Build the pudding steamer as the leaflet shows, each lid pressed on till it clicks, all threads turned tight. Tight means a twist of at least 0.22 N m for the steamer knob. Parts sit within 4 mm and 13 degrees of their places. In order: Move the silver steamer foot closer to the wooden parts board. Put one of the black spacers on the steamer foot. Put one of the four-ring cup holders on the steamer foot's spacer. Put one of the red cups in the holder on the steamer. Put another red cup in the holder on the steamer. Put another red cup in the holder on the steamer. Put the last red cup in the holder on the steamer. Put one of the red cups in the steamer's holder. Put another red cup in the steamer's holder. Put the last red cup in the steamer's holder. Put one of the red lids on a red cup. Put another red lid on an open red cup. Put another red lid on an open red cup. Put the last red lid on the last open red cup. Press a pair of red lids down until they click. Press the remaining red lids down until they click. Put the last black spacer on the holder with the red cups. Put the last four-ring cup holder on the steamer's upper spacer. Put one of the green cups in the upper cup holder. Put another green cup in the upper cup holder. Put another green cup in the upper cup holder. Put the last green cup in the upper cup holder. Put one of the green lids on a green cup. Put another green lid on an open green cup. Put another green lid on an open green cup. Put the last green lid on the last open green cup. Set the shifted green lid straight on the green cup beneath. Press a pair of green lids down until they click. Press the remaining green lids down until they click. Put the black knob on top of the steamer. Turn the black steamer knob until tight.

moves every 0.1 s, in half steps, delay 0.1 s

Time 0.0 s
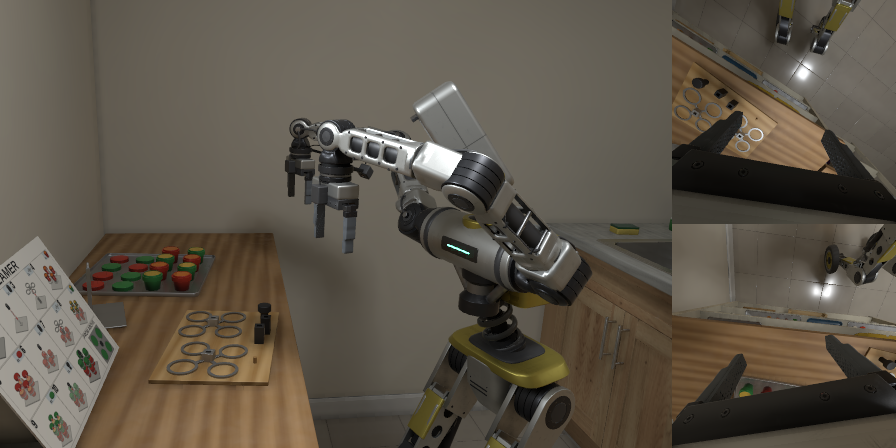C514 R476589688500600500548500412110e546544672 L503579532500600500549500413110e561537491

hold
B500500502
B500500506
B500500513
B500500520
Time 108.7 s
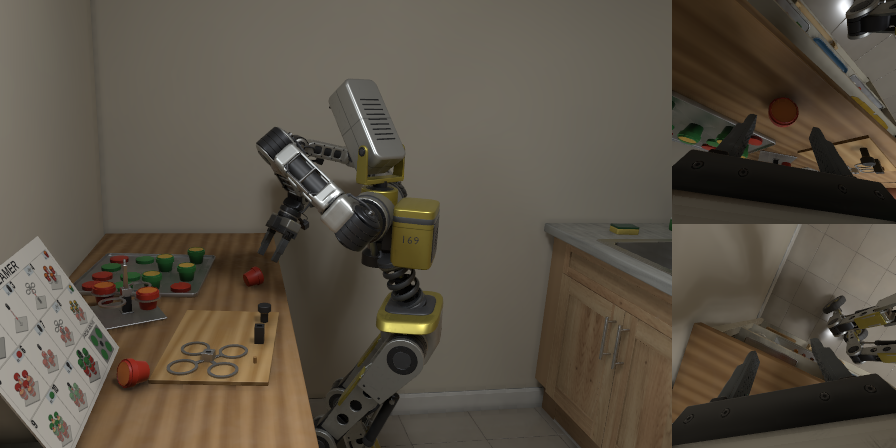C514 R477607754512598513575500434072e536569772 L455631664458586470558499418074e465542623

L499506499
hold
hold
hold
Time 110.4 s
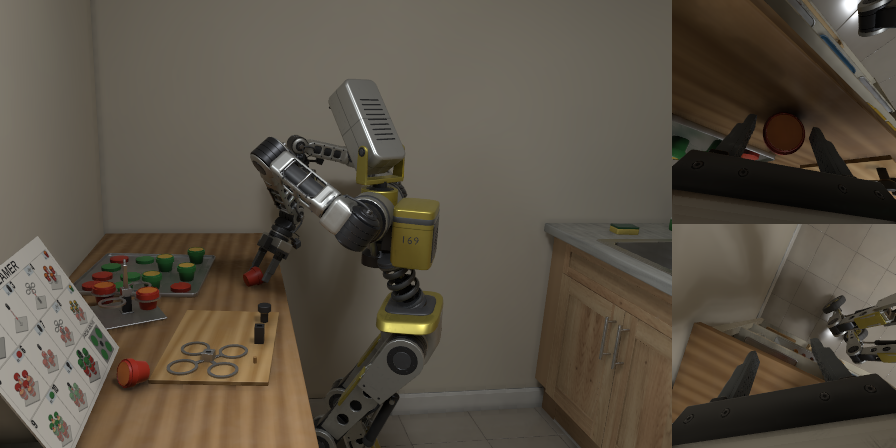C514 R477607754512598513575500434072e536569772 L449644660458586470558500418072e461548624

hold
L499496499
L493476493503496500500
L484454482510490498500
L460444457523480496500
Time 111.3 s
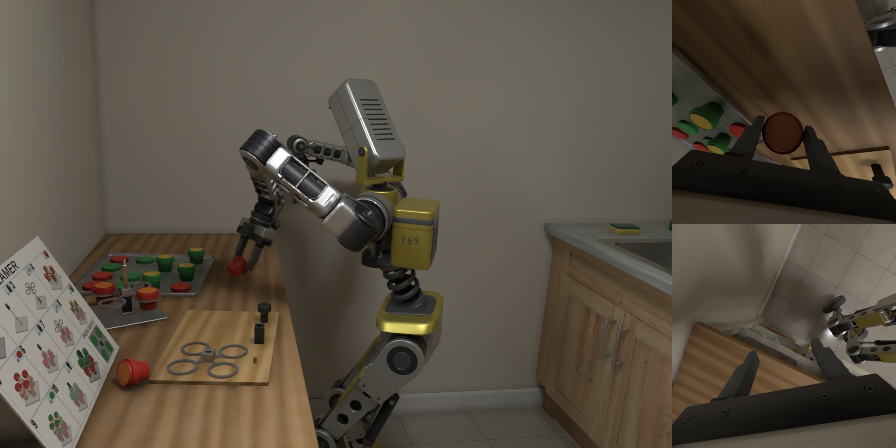C514 R477607754512598513575500434072e536570772 L436631647467593483574514434054e458541596

L421446420542462493500e509550341
L420446419541462495500e518558361
L421444418539460493500
L421444418541460492500
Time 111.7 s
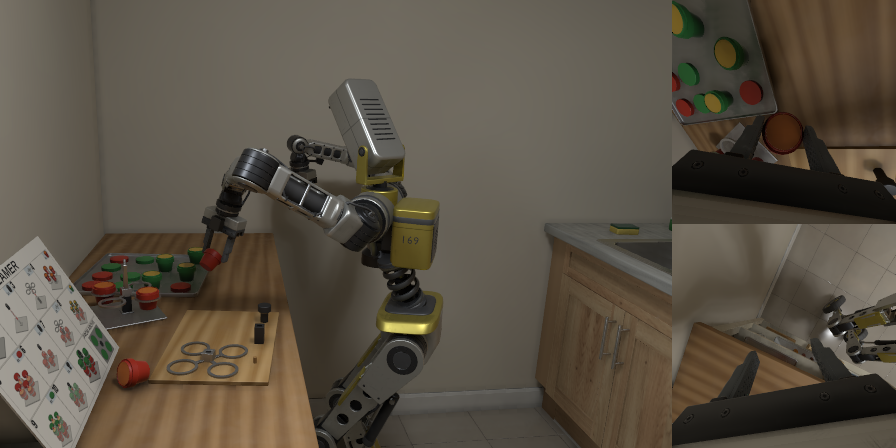C514 R477607754512599513575500434072e536569773 L420619631474596505589526464054e460550563

L420442419542462493500
L418442420541462495500
L418442420541462495500
L418442420542462493500
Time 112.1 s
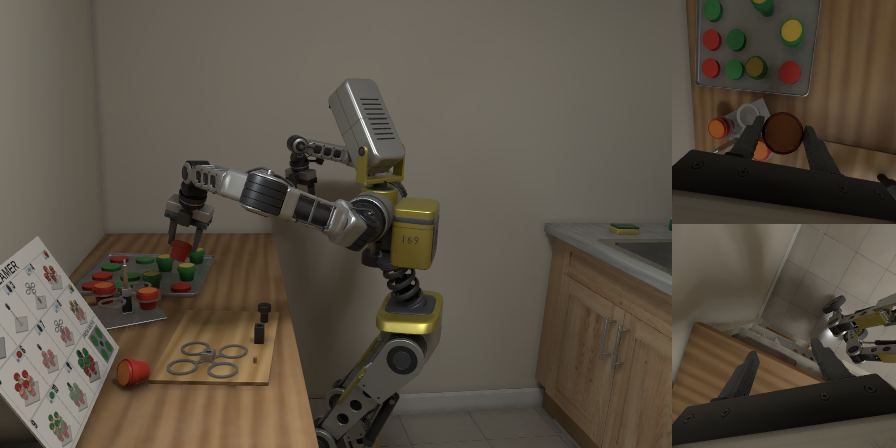C514 R477607754512598513575500434072e536569773 L401605611475592529597526503054e467560545

L418442420542462493500e505514489
L417442419541460495500e497506500
L417446419541460495500
L418480420539462493500
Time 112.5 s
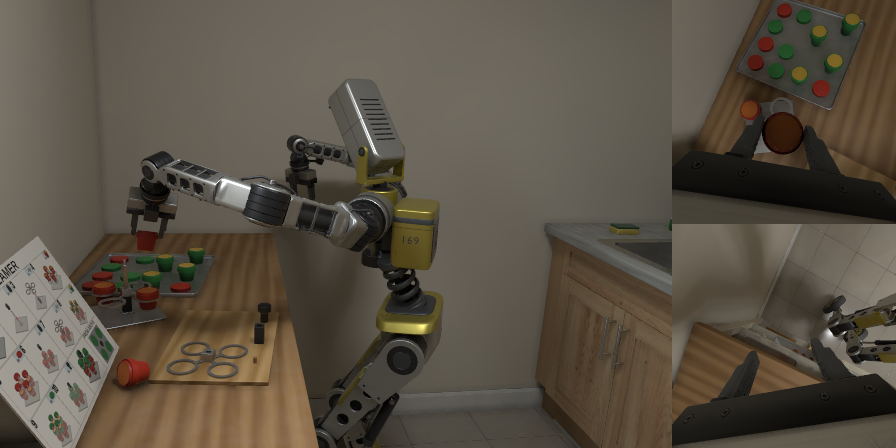C514 R477607754512598513575500434072e536569772 L385595596469583547593516533054e468562543

L424520426537466493500
L450562451523478496500
L480590478508490500500
L494598495501496501500
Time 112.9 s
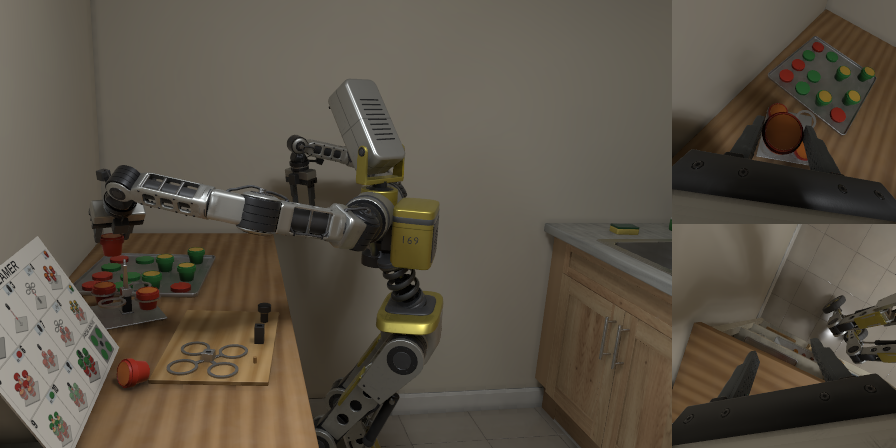C514 R477607754512598513575500434072e536569772 L371597582461572558583500555054e463568545

L499594499
L500580500
L501564499e501518496
L501538501e501508499
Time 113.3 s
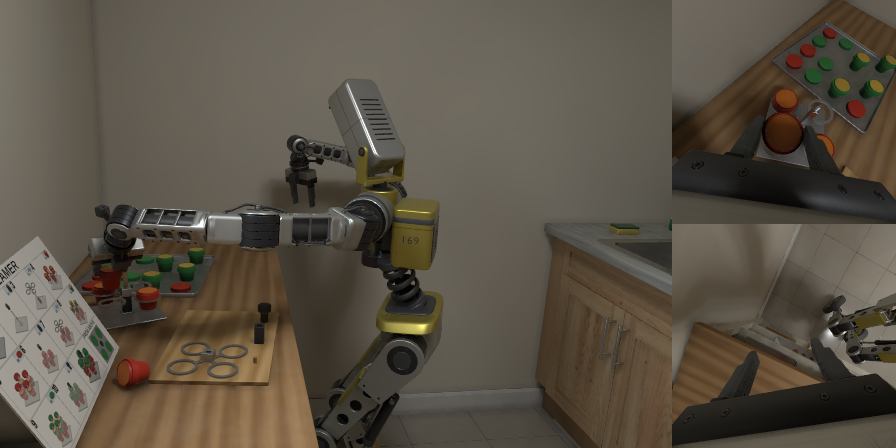C514 R477607754512598513575500434072e536569772 L370617581460571558582500557054e464576543

L501516501e497504500
L500504500e496502502
L500502500e496500502
hold
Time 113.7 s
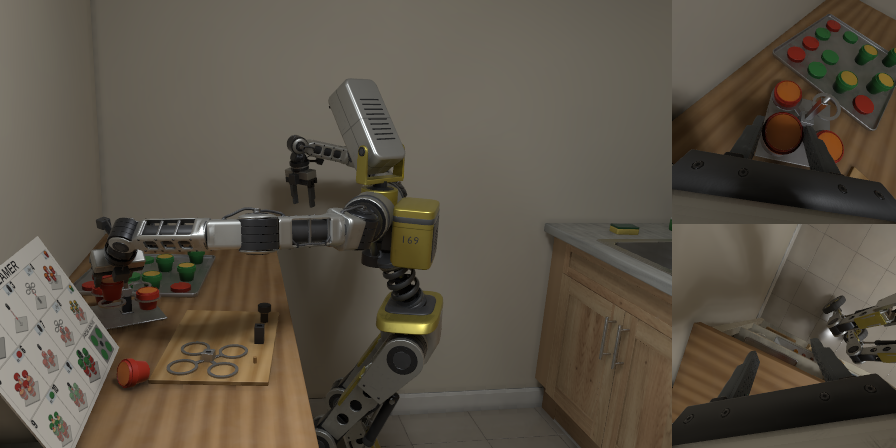C514 R477607754512598513575500434072e536569773 L370622581460571558582500557054e464578543

hold
L500498500
hold
L500502500
L499516501
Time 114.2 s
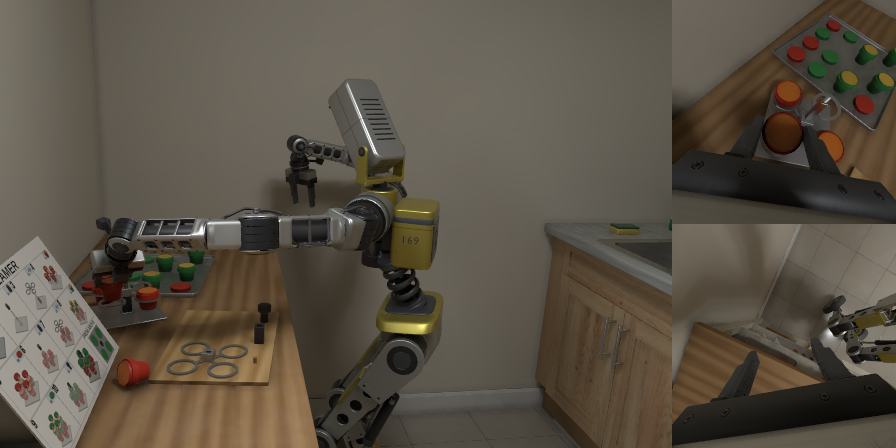C514 R477607754512598513575500434072e536569772 L370623582460571558582500557054e464578543

L499530501
L499536501
L500532500
L501524501
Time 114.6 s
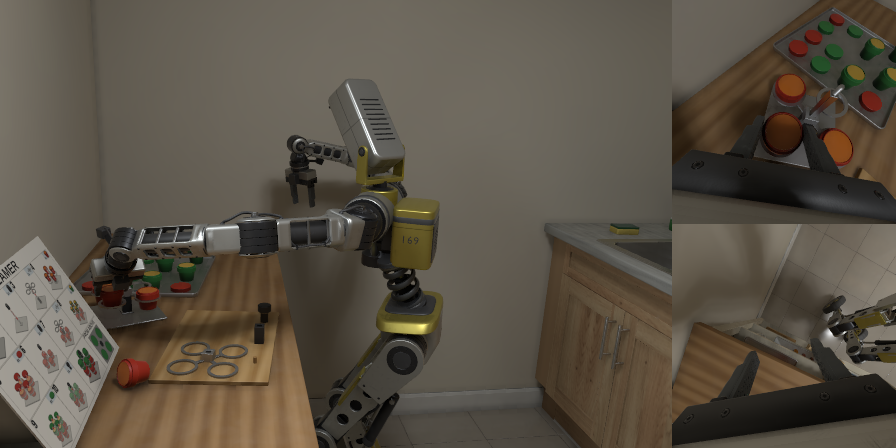C514 R477607754512598513575500434072e536569772 L370629582460571558582500557054e463580543

L500518500
hold
L500502500
hold
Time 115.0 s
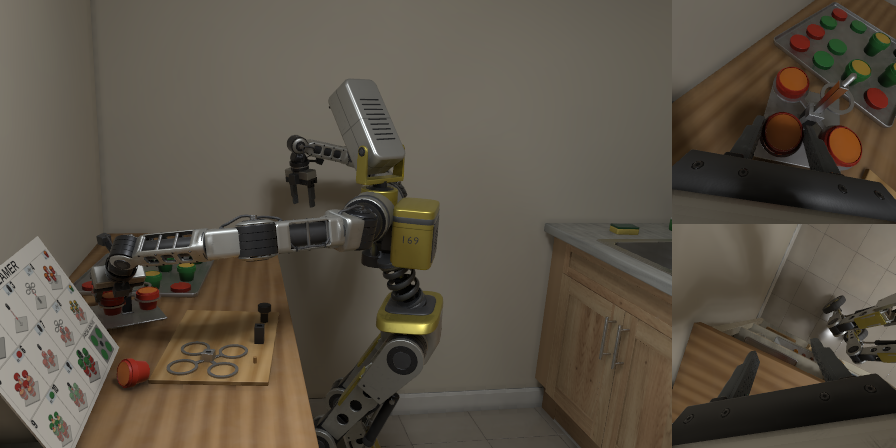C514 R477607754512598513575500434072e536569772 L370632582460571558582500557054e463581543

hold
L500500500500500500520
hold
hold
hold
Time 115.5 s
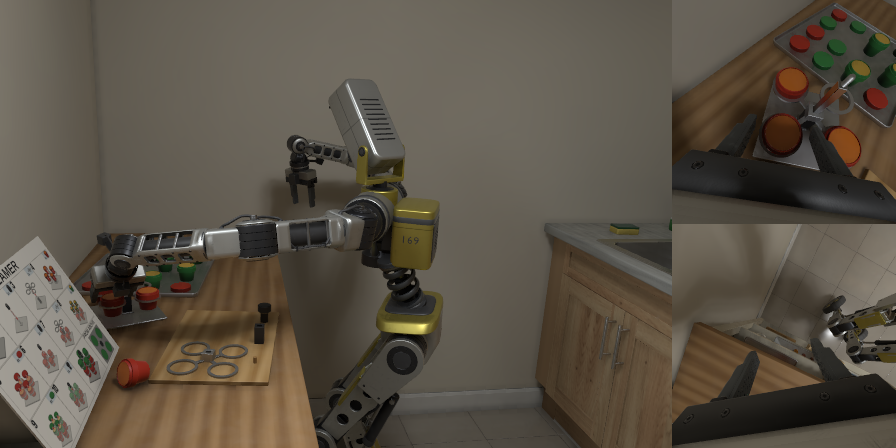C514 R477607754512598513575500434072e536569772 L370632582460571558582500557074e463581543

L500496500
L501474499
L503446494501496499500
L512422473500482492500
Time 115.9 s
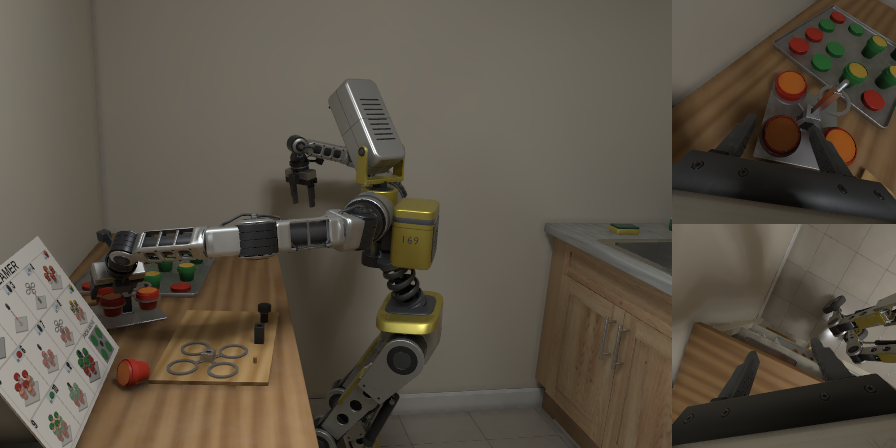C514 R477607754512598513575500434072e536569772 L370628582460571558582500557074e463581543

L524416446499464483500
L538444413499442475500
L549484390498426468500
L554512378498418465500
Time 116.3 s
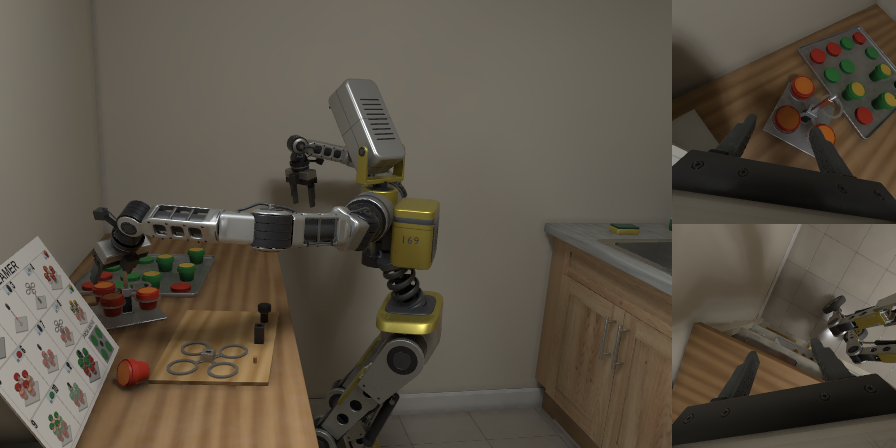C514 R477607754512598513575500434072e536569772 L376615568454577543559491580074e471574537

L556522379498418465500
L559526379498418465500
L560526378499416463500
L563526378499416463500
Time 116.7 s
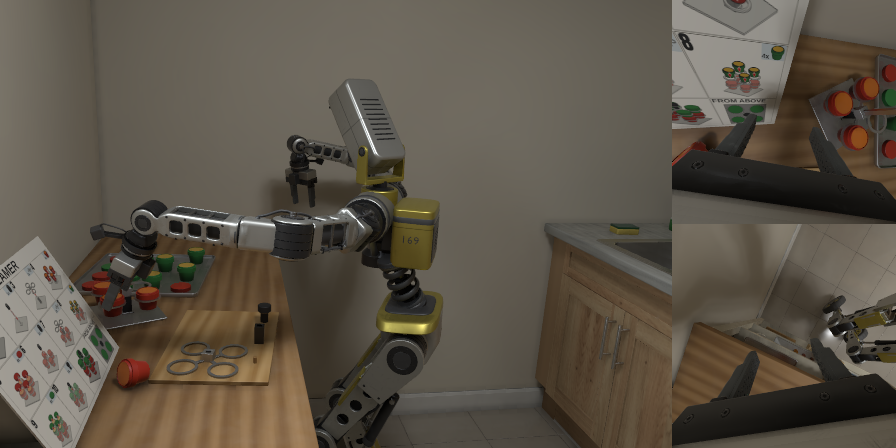C514 R477607754512598513575500434072e536569772 L388619542458589514500484599074e482575529

L564526379497418462500
L564526382496420463500e492506503
L560526395496424466500
L543536428498446476500
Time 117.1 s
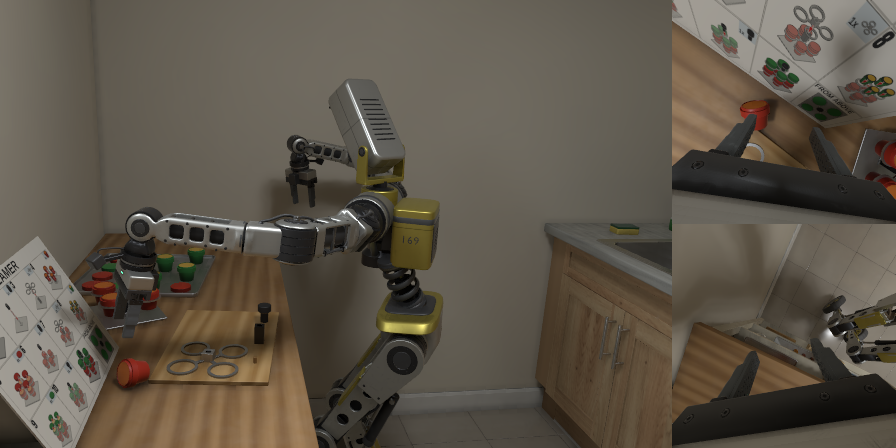C514 R477607754512598513575500434072e536569772 L401624517480598494442493581074e484577528

L521540463498472487500
L508532486
L501516496
L500506500
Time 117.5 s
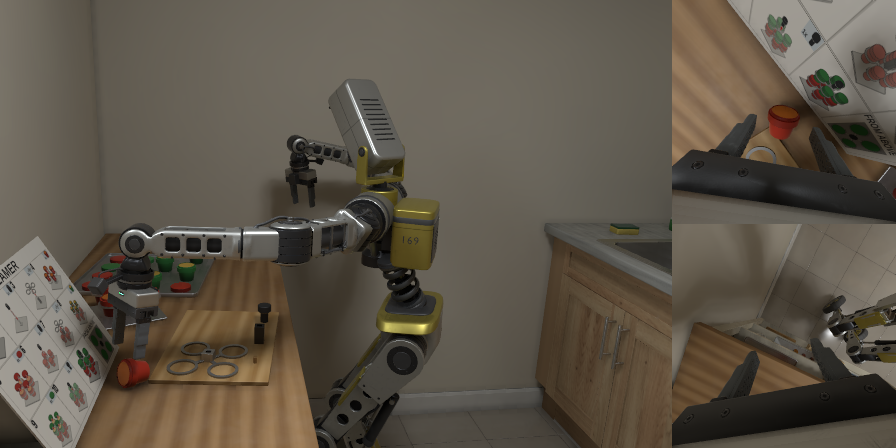C514 R477607754512598513575500434072e536570772 L405631509490599490427500569074e482578529

L499504501
hold
hold
hold
L499516499501496499500
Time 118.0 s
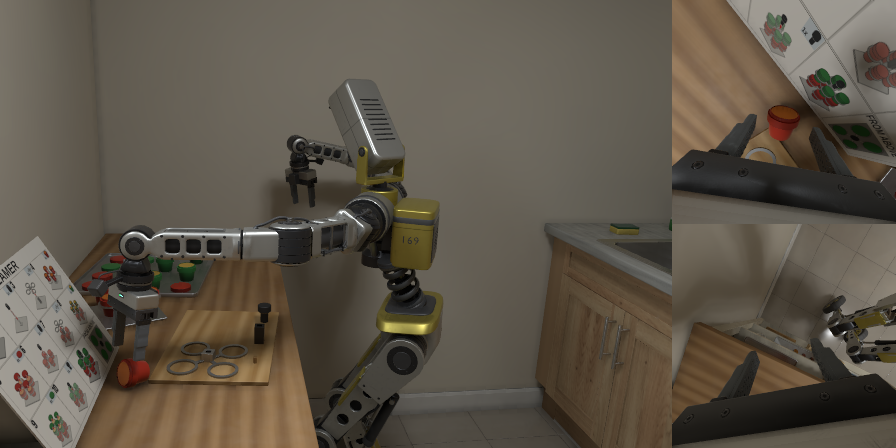C514 R477607754512598513575500434072e536569772 L405631509490599490427500569074e482578529

L496532496501492499500
L494542495
L496542496
L496540496
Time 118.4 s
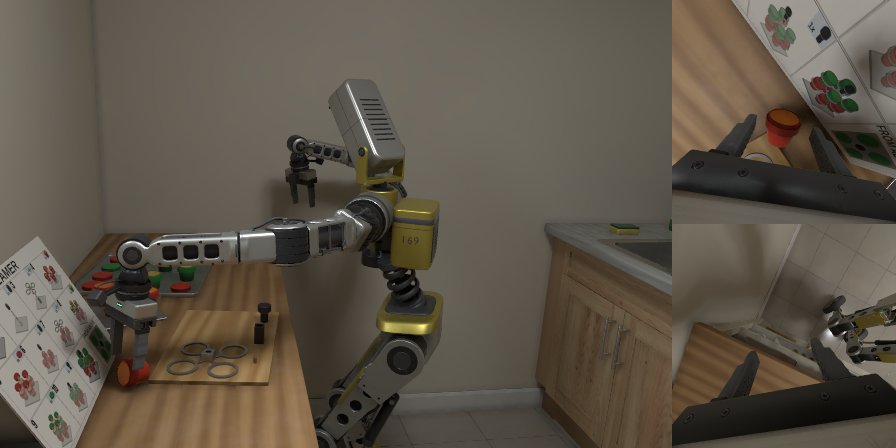C514 R477607754512598513575500434072e536569772 L404637509491599490425500566074e480579530

L496536496
L497522497
hold
hold
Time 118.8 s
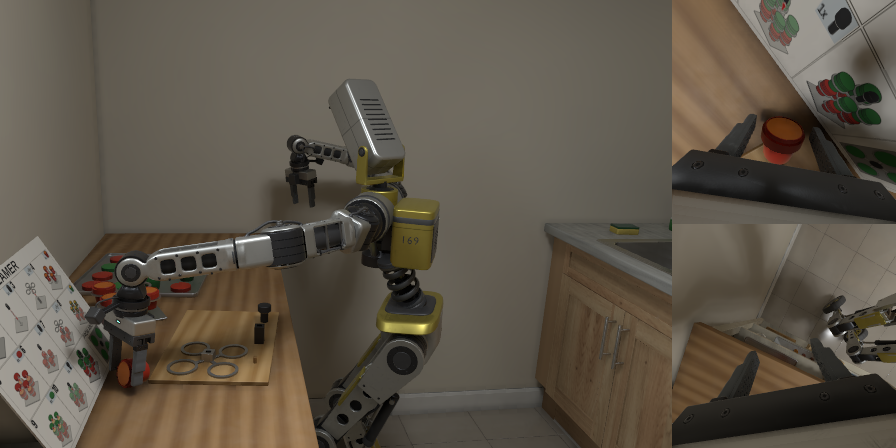C514 R477607754512598513575500434072e536569772 L404644508491599490425500566074e478581530

L501498501500500500478
hold
L500500500
hold
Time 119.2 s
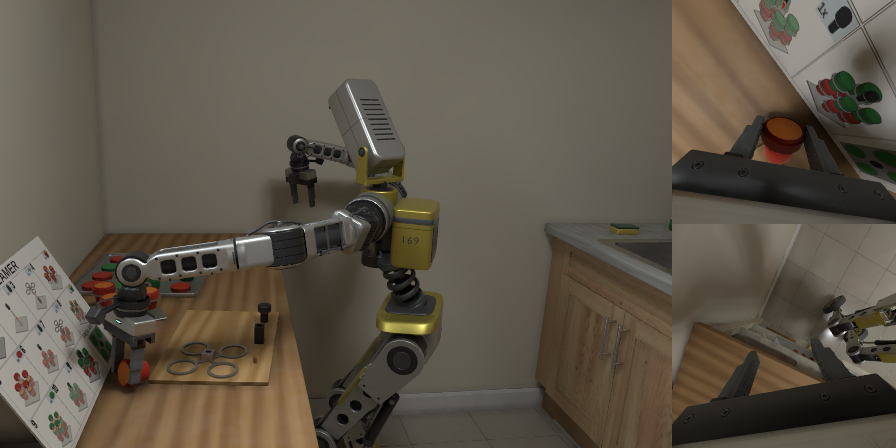C514 R477607754512598513575500434072e536569772 L404644508491599490425500566054e478581530

L500496500
L499480507500496500500
L496464521500488500500
L492468558500468500500
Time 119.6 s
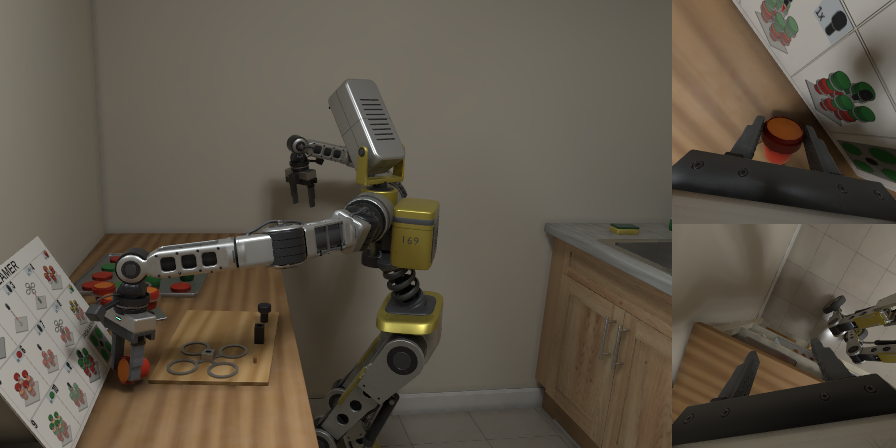C514 R477607754512598513575500434072e536569772 L403640510491599490422500563054e479580530

L487482592500450500500
L484492611499440499500
L484492617500438500500
L484494617500436500500
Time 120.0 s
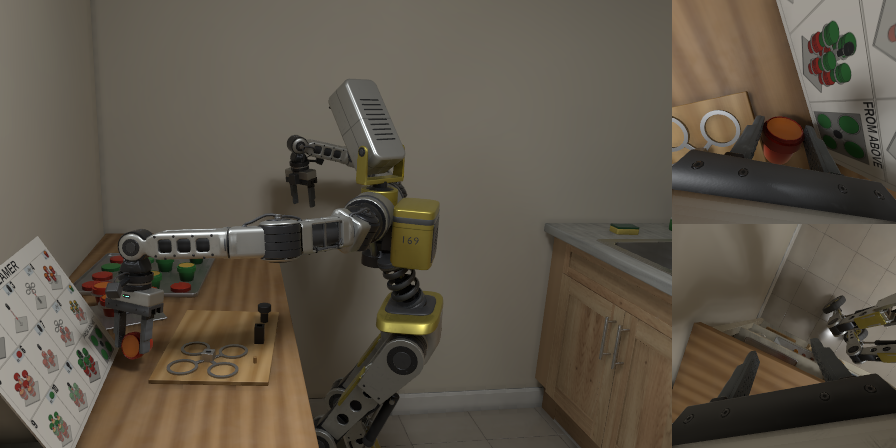C514 R477607754512598513575500434072e536569772 L401638528496599487406500533054e476578532

L485494615500436500500
L486494614501438499500
L488498604501442499500
L492516570500460500500
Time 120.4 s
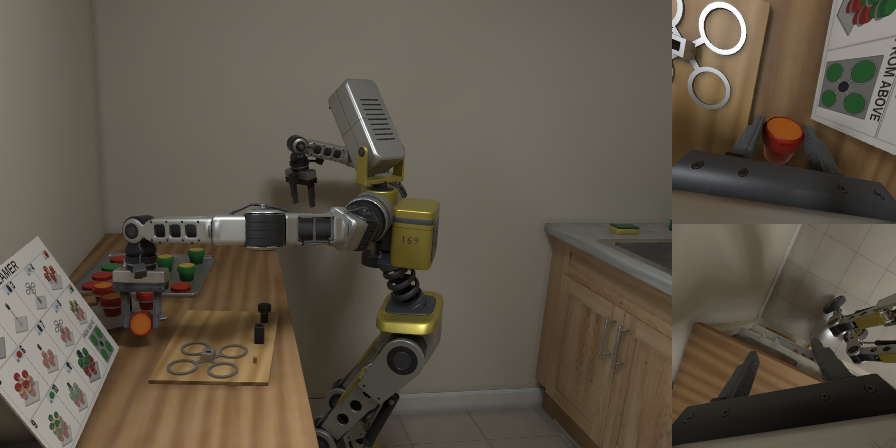C514 R477607754512598513575500434072e536569772 L398636553502599486401500489054e467575540

L494530536501480501500
L499530510
L500520503
L500514500500500500500
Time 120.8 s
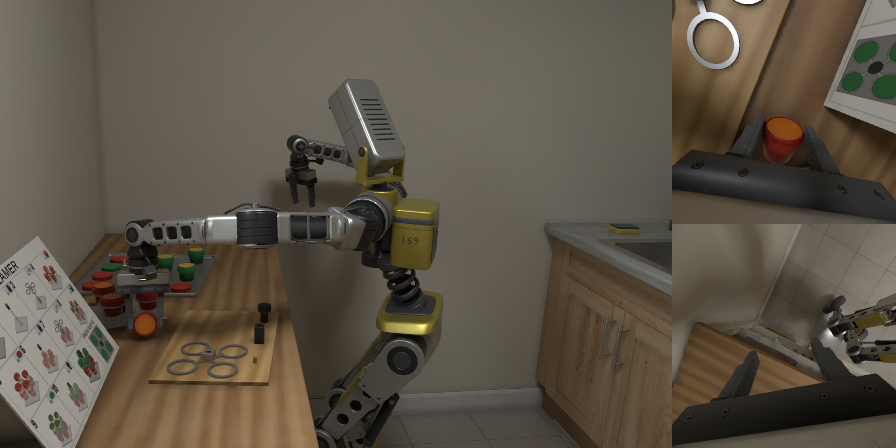C514 R477607754512598513575500434072e536569772 L397642560504599487403500475054e463575544

L500512500
L500508500
hold
hold
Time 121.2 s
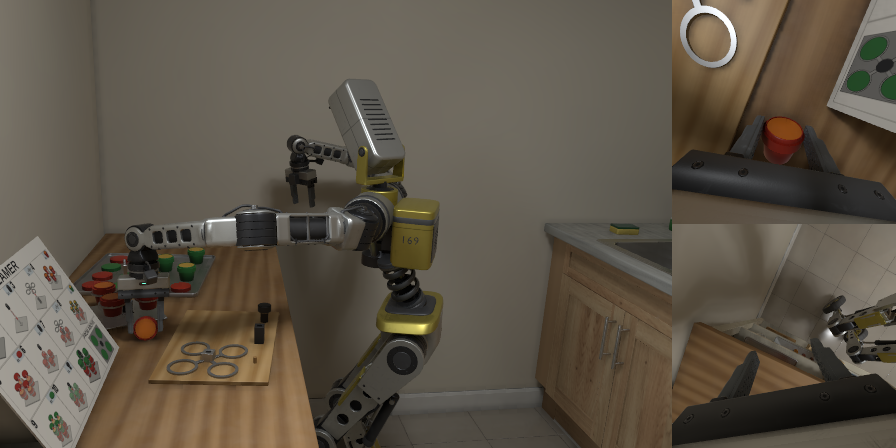C514 R477607754512598513575500434072e536569772 L397644560504599487403500475054e462576544

hold
L500500500500500500520
hold
hold
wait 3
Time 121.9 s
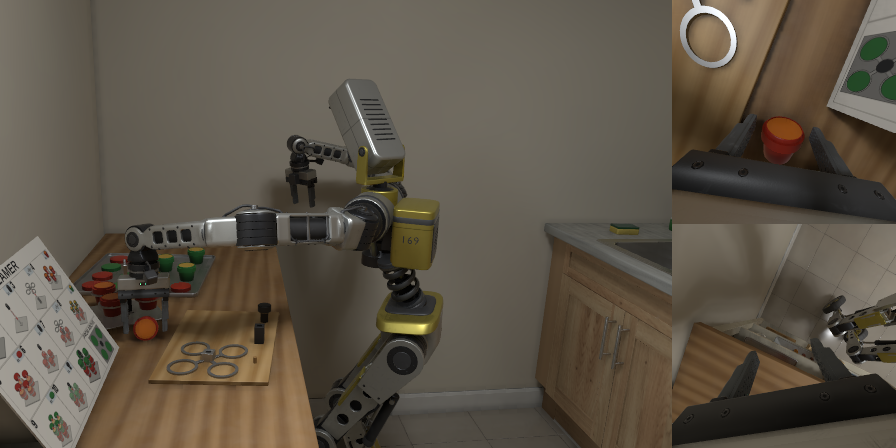C514 R477607754512598513575500434072e536569772 L397644560504599487403500475074e462576544

L500500500513500504500
L500500500533500509500
L501500499548500513500
L500498500556500514500
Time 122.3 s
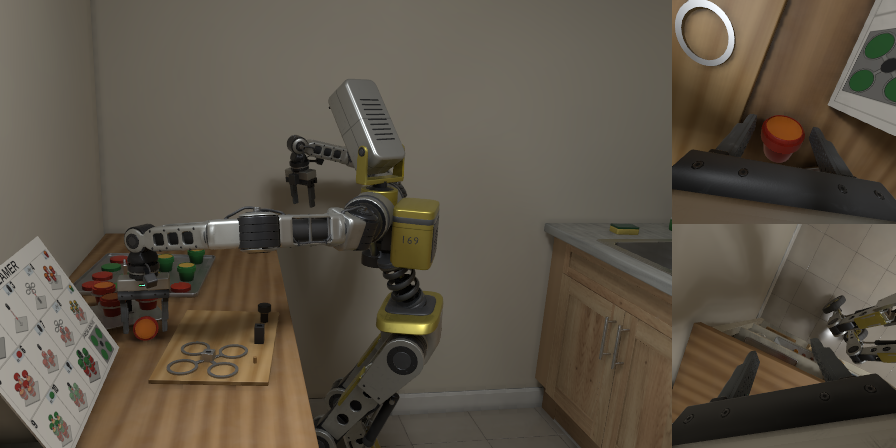C514 R477607754512598513575500434072e536569772 L397644560501600497403500475074e465577541

L499498501556500514500
L499498501554500515500
L500498503554500515500
L499498504556498514500
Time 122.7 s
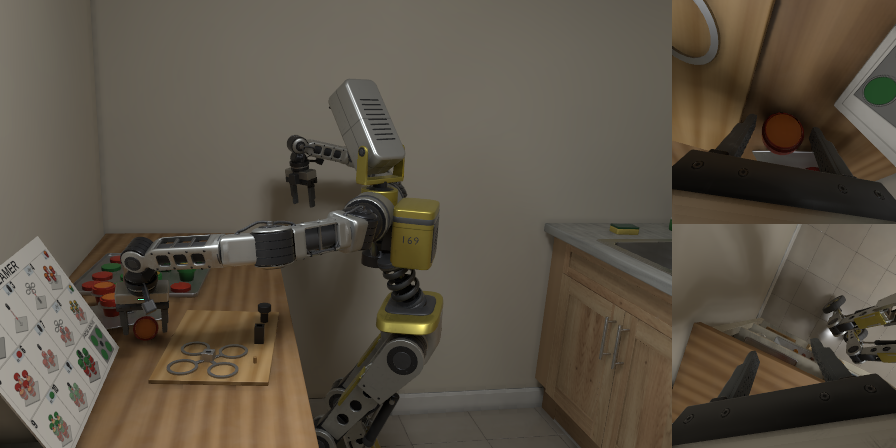C514 R477607754512598513575500434072e536570772 L397644560491593537403500475074e473583534

L497498503544498511500
L499498501521500506500
hold
hold
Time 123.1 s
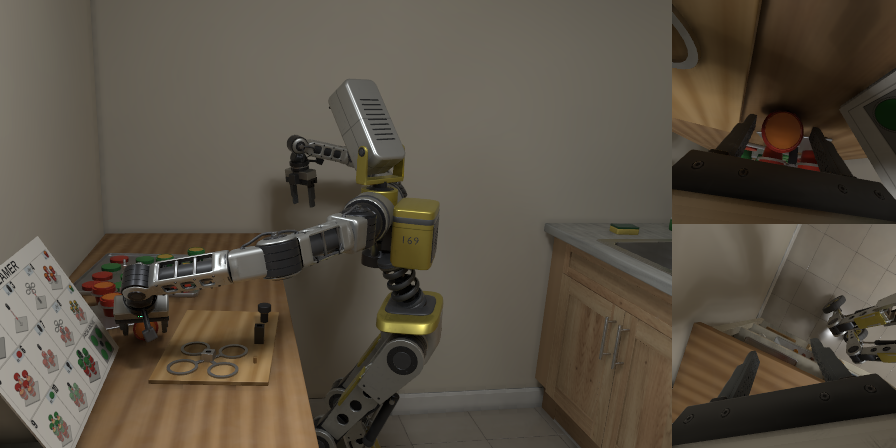C514 R477607754512598513575500434072e536569772 L397643561484577562403500475074e476587531

L500500500500500500500
hold
hold
L500500500500500500478
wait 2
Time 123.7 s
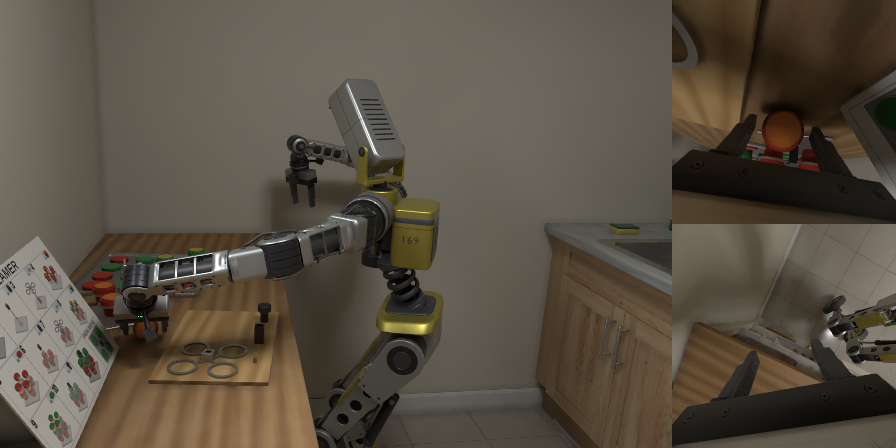C514 R477607754512598513575500434072e536569772 L397643561484576562403500475054e476587531

hold
L500486500
L500462500
L499430504497500500500
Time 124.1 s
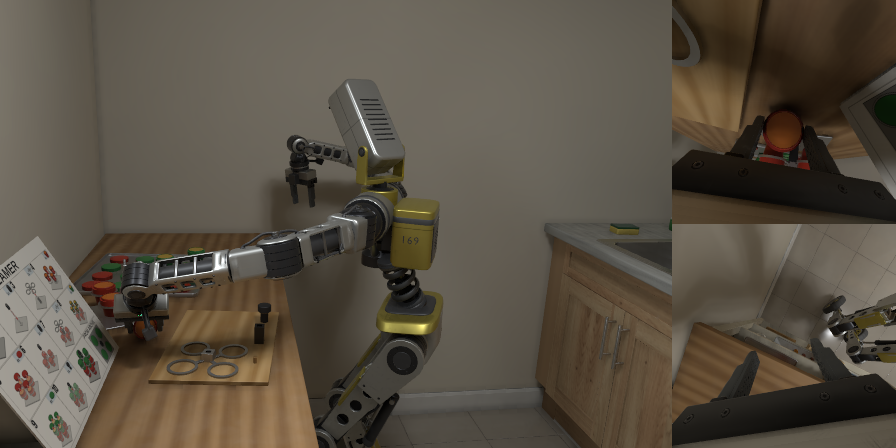C514 R477607754512598513575500434072e536569772 L397641561484576562403500475054e476586531

L496406510492504500500
L494392521484508502500e490464507
L488392533476512502500e479454519
L483400547465516502500
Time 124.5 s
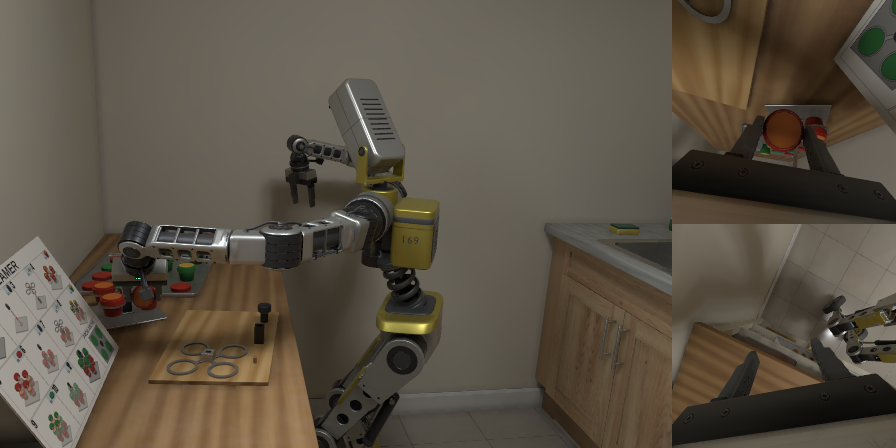C514 R477607754512598513575500434072e536569772 L396621564485581556402497479054e476581531

L475410559455520504500
L471420569445526506500
L468432577438528508500
L464444585434530506500
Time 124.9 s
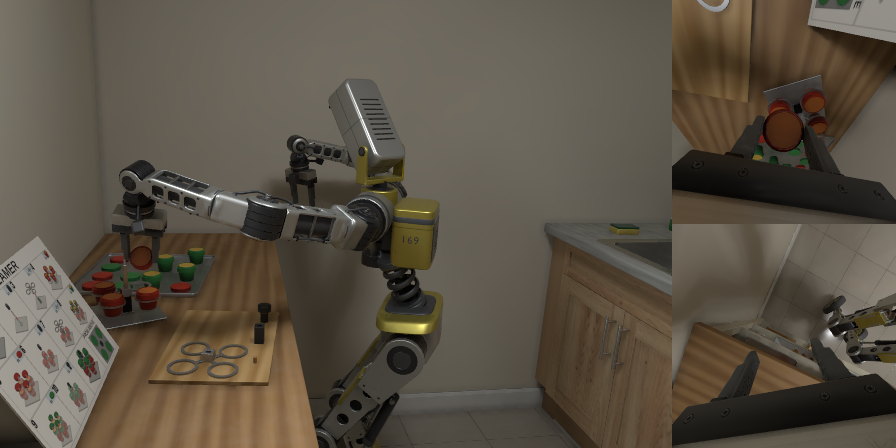C514 R477607754512598513575500434072e536569773 L391603577489596526401489497054e466569542

L460450586431532506500
L459454588428534506500
L458458592427534508500
L460484589431532509500
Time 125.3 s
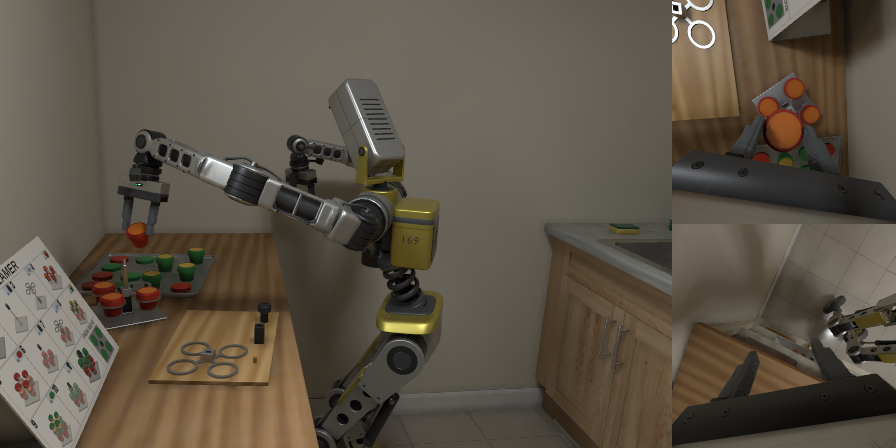C514 R477607754512598513575500434072e536569772 L382592595485596478404491526054e454556569

L466530577441528507500
L475568550459518505500
L487588523482508502500
L497590506494504500500
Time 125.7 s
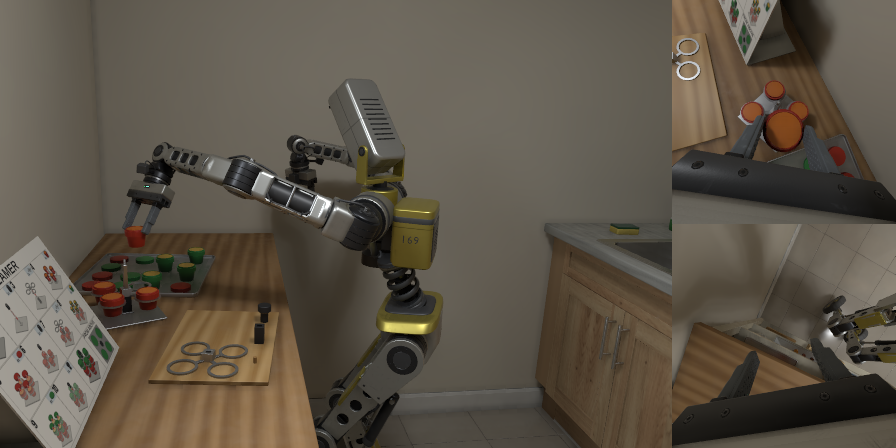C514 R477607754512598513575500434072e536569773 L376600609474581448410500544054e449558594

L500588500e491528489
L501580501
L501566501
L500546500
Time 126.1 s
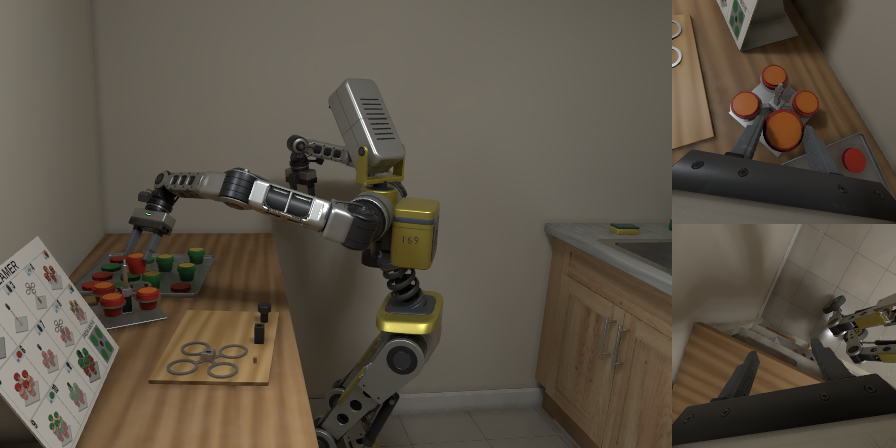C514 R477607754512598513575500434072e536569772 L376618609474581447411500545054e446564593

L500524500
hold
L500502500
hold
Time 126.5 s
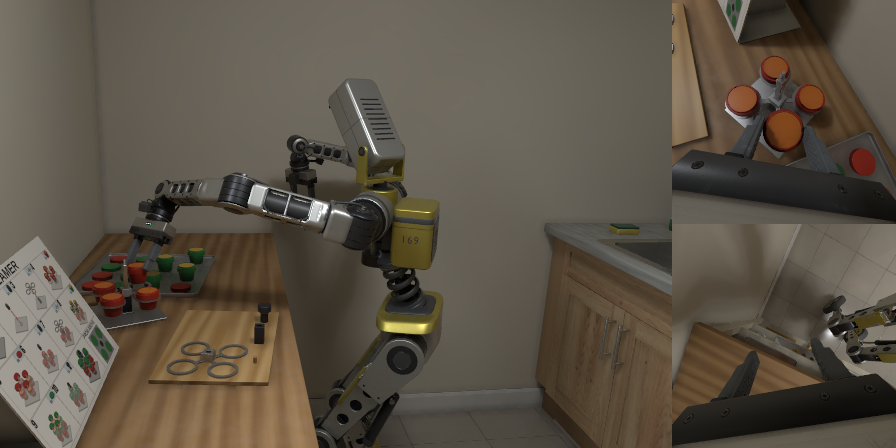C514 R477607754512598513575500434072e536569773 L376623609474581447411500545054e445567592

hold
hold
L501516501
L503532503
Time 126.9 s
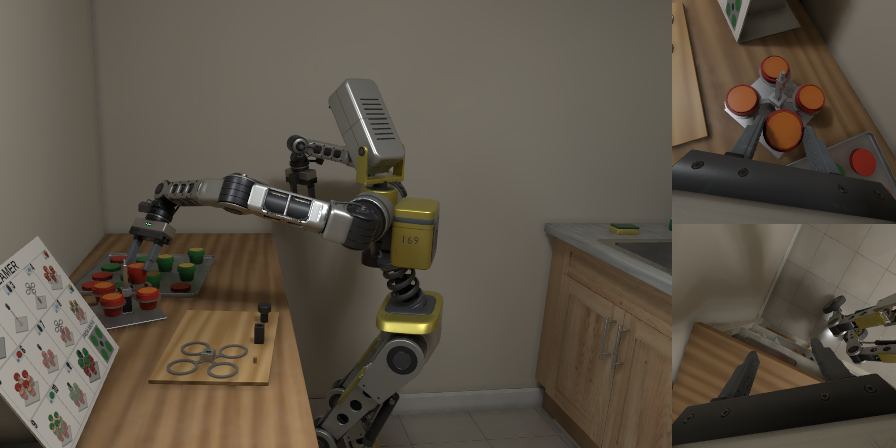C514 R477607754512598513575500434072e536569773 L376623609474581447411500545054e445567592

L501538501
L500532500
L500526500
L501518501
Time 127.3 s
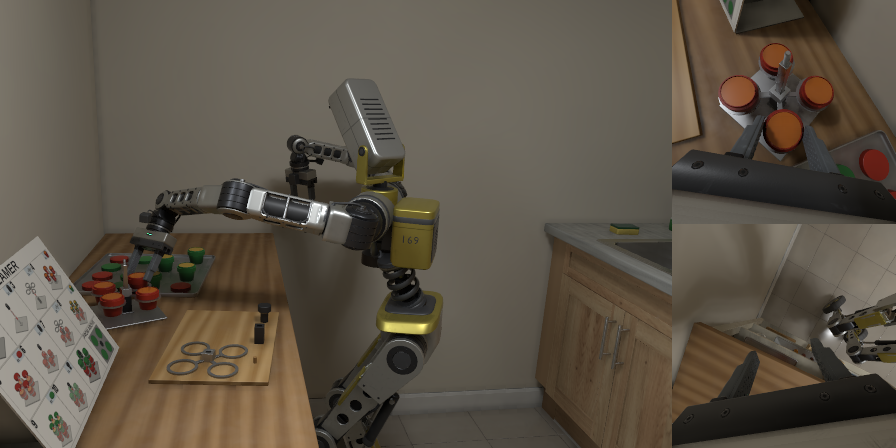C514 R477607754512598513575500434072e536569773 L376631609474581447411500545054e445571592

L501508501
hold
hold
L500500500500500500518
hold
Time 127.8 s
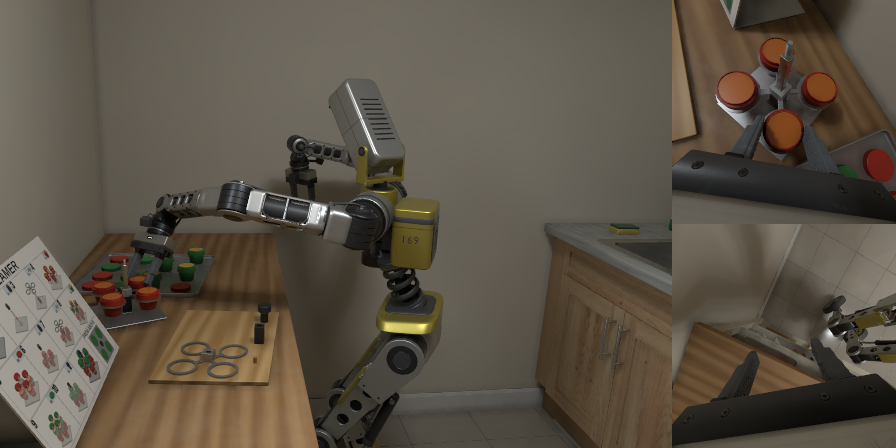C514 R477607754512598513575500434072e536569773 L376632609474581447411500545054e444572593

hold
hold
L500498500
L500482500
